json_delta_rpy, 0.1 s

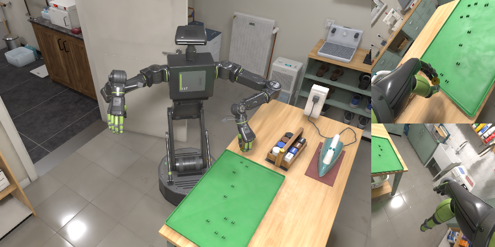R 521 -398 349, 0 0 -100, 99 -16 0, 96, tips 15 -12 123, 21 106 124, 4 106 125, -13 107 122, -28 104 102. L 515 229 107, -1 0 -100, -93 -36 1, 18, tips 16 -29 124, 24 -63 125, 6 -62 124, -10 -43 56, -22 -42 51. Base. Camera 1633 -233 1256, -76 10 -64, 12 99 0

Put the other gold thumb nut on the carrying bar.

{"right": {"position": {"x": -0.4, "y": 0.3, "z": 0.3}}, "left": {"position": {"x": -3.7, "y": 13.7, "z": 2.0}, "rotation": {"roll": 0.0, "pitch": 0.0, "yaw": 3.7}, "grip": 0.04}}
